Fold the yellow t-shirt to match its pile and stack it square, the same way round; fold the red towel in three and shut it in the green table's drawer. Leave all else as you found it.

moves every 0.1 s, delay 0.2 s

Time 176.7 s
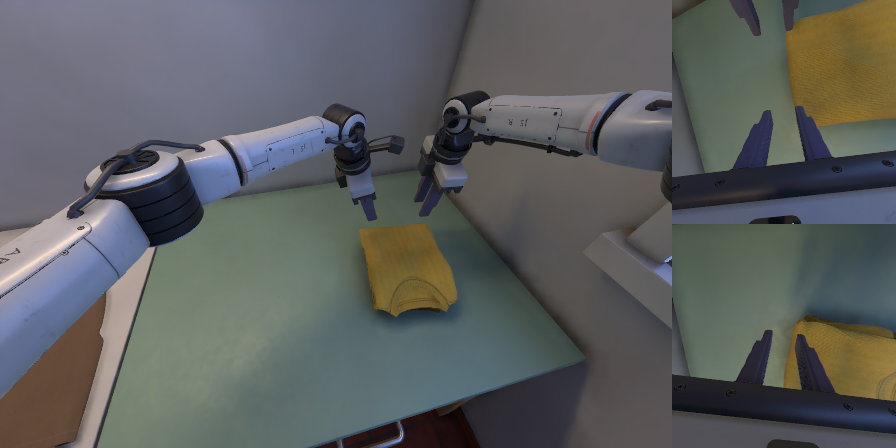C545 R556611376498598519511519403035e582526296 L523611373528593522511520403034e451544305 E503545

R506480483497500500500 L499480482498500500500
R507479480497500500500 L498479480497500500500
R506479480 L499480479
R504487487 L499487487498500499500
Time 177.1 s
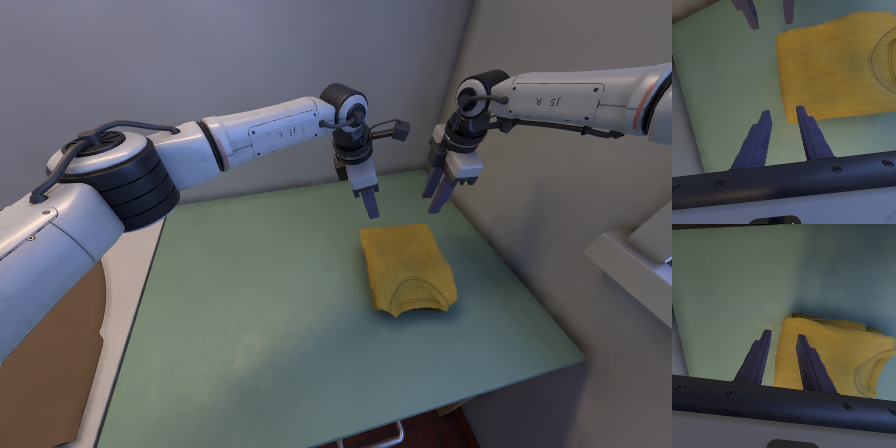C545 R558601368498599516511516402038e590517291 L522601364528594519511516402037e444538306 E503545

R502497496499500500503 L499496496499500500503
hold
hold
hold
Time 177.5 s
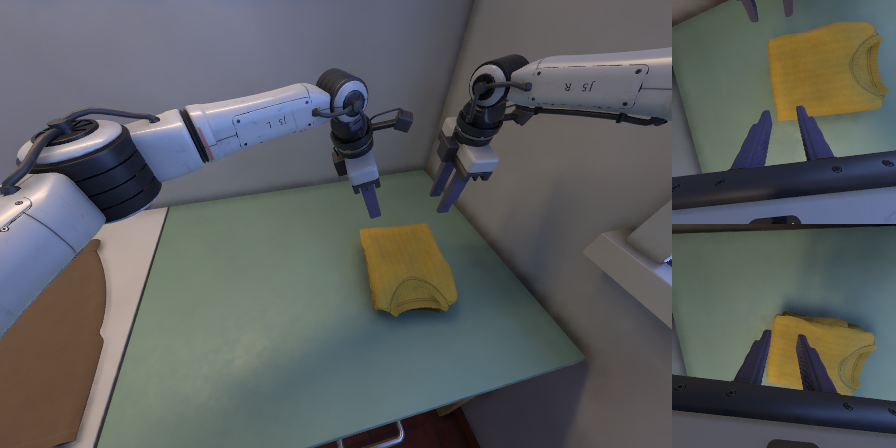C545 R559597365498599515511515402038e593514289 L522597361528594518511515402039e441537306 E503545

R499499500500500500503
hold
R500500500
hold
hold
